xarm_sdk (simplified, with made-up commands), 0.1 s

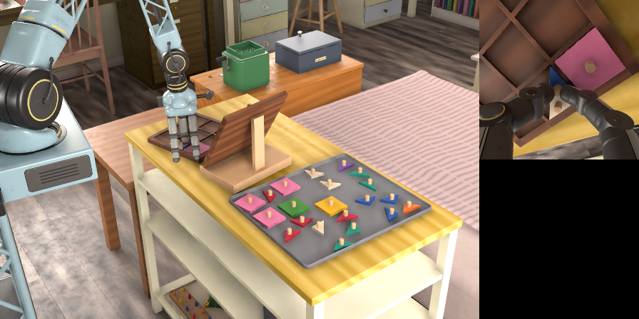R 520 299 47, 9 9 -99, -34 -93 -12, 5, tips 0 -18 177, 30 126 156, 0 11 178, -30 126 156. Base. Camera -34 -1352 983, 35 79 -51, 90 -43 -4
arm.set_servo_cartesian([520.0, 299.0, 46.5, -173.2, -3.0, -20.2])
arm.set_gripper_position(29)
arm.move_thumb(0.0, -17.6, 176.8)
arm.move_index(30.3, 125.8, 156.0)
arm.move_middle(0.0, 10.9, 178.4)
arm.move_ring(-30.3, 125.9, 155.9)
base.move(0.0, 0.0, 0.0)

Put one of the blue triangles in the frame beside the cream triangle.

arm.set_servo_cartesian([520.9, 300.2, 44.8, -177.4, -1.3, -20.0])
arm.set_gripper_position(0)
arm.move_thumb(0.0, -10.7, 174.5)
arm.move_index(30.3, 127.6, 154.1)
arm.move_middle(0.0, 0.7, 174.2)
arm.move_ring(-30.3, 128.3, 153.2)
base.move(0.3, 0.0, 0.0)
